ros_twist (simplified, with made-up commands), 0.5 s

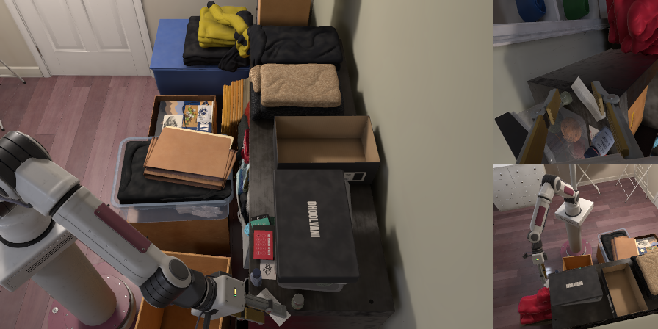R 247 -709 1017, 46 -53 -71, -47 53 -71, 54. Camera 16 -852 1958, 44 39 -81, 66 -75 0

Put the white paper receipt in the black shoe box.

twist: {linear: {x: 0.024, y: -0.027, z: -0.034}, angular: {x: 0.00, y: 0.00, z: 0.00}}
gripper: {position: 0.054}
